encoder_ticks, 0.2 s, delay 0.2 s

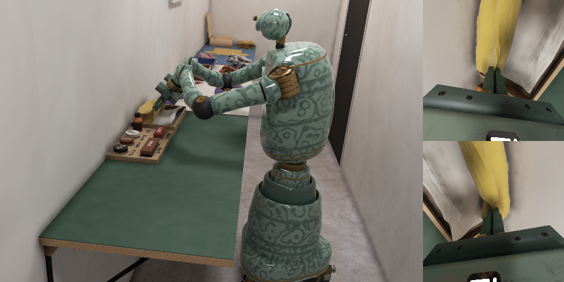R joints 68 26 -49 101 68 -114 -3, 643 -148 98, 61 1 -79, 79 -1 61, 2. L joints 81 10 -67 88 68 -111 9, 642 15 95, 59 -1 -80, -80 1 -59, 3. Torso joints 224. Base. Camera 232 1841 674, 8 -93 -36, -99 -10 6
2822,2341,1491,3203,2816,754,2011,2,2964,2160,1291,3044,2827,780,2153,3,224,0,0,2048

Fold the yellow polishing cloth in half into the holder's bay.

2783,2361,1481,3248,2820,746,2041,1,2933,2173,1277,3090,2837,753,2195,6,224,0,0,2048
